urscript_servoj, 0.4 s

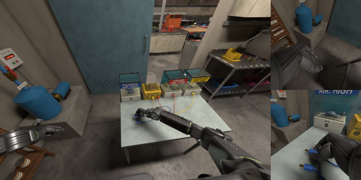R joints 32 36 -62 86 56 -27 40, 515 -67 29, -11 58 -80, 98 17 -1, 3, tips 13 27 105, 13 50 106, 6 37 57, -8 34 51, -17 33 46. L joints -17 101 -25 117 31 -25 143, 426 404 143, 31 -56 -77, -54 -77 34, 15, tips 13 -20 104, 13 -59 105, 5 -36 62, -8 -34 56, -18 -33 50. Torso joints 858. Base. Camera 136 -10 683, 72 -10 -68, -13 -99 0
servoj([0.5620, 0.6360, -1.0748, 1.5024, 0.9720, -0.4759, 0.6973]) # right
rq_move(244) # right
set_thumb([0.013, 0.027, 0.105]) # right
set_index([0.013, 0.050, 0.106]) # right
set_middle([0.006, 0.037, 0.057]) # right
set_ring([-0.008, 0.034, 0.051]) # right
set_little([-0.017, 0.033, 0.046]) # right
servoj([-0.3019, 1.7642, -0.4284, 2.0452, 0.5487, -0.4289, 2.4983]) # left
rq_move(207) # left
set_thumb([0.013, -0.020, 0.104]) # left
set_index([0.013, -0.059, 0.105]) # left
set_middle([0.005, -0.036, 0.062]) # left
set_ring([-0.008, -0.034, 0.056]) # left
set_little([-0.018, -0.033, 0.050]) # left
set_torso([0.858])
set_base([0.000, 0.000, 0.0000])

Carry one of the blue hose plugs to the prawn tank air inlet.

servoj([0.5159, 0.5657, -0.9176, 1.5853, 0.6929, -0.7878, 1.1547]) # right
rq_move(255) # right
set_thumb([0.015, 0.034, 0.103]) # right
set_index([0.014, 0.042, 0.104]) # right
set_middle([0.006, 0.037, 0.055]) # right
set_ring([-0.008, 0.034, 0.049]) # right
set_little([-0.017, 0.034, 0.045]) # right
servoj([-0.3027, 1.7635, -0.4272, 2.0450, 0.5493, -0.4296, 2.4975]) # left
set_middle([0.005, -0.036, 0.063]) # left
set_little([-0.017, -0.033, 0.049]) # left
set_base([0.000, 0.000, -0.0001])
